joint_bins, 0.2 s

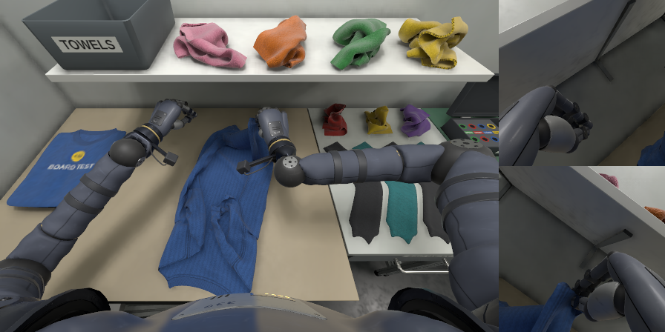R joints 71 34 -100 119 -23 -77 99, 573 -34 196, 75 15 -64, 63 13 77, 0, tips 16 38 125, 22 52 126, 5 54 127, -13 47 122, -27 49 109. L joints 17 44 -24 114 23 -21 25, 604 183 196, 70 -33 -64, -57 28 -77, 0, tips 14 -47 122, 22 -53 126, 3 -47 124, -13 -51 122, -28 -53 109. Torso joints 696. Base. Head 0 54. Camera 123 0 597, 58 0 -81, 0 -100 0

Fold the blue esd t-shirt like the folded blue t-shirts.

124 126 128 138 123 116 123 0 128 128 128 128 128 128 128 128 128 128 128 128 128 128 128 115 134 137 139 127 132 131 0 128 130 129 128 126 129 128 128 128 128 128 128 128 128 128 128 128 128 128 128 128
